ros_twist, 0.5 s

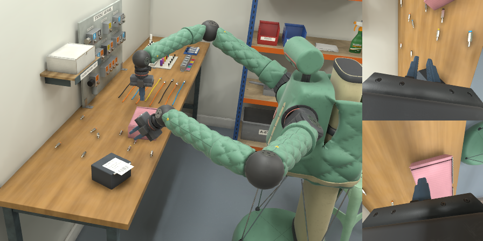R 827 -72 133, -4 0 -100, -100 -1 4, 0. L 779 313 139, 67 -31 -67, -66 17 -73, 21. Base. Camera 459 1755 990, 8 -88 -46, -99 -12 6

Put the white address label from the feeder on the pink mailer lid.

right_twist: {linear: {x: 0.000, y: 0.000, z: 0.000}, angular: {x: 0.00, y: 0.00, z: 0.00}}
right_gripper: {position: 0.000}
left_twist: {linear: {x: -0.062, y: 0.223, z: -0.026}, angular: {x: -0.05, y: -0.36, z: -0.13}}
left_gripper: {position: 0.025}
cmd_vel: {linear: {x: 0.000, y: 0.000}, angular: {z: 0.000}}
